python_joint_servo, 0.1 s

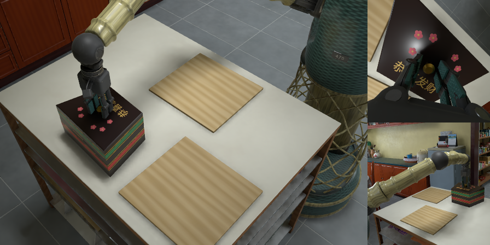R joints 123 40 38 62 -55 -78 -7, 907 -520 163, 1 -1 -100, 24 -97 1, 40. Torso joints 568. Base. Camera 1444 212 1049, -54 -40 -74, -60 80 0
arm.servo_j([2.142, 0.706, 0.660, 1.090, -0.958, -1.354, -0.119])
arm.gripper.move(0.040)
torso.move(0.568)
base.move(0.000, 0.000, 0.000)

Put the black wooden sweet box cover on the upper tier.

arm.servo_j([2.152, 0.700, 0.659, 1.079, -0.952, -1.368, -0.124])
arm.gripper.move(0.080)
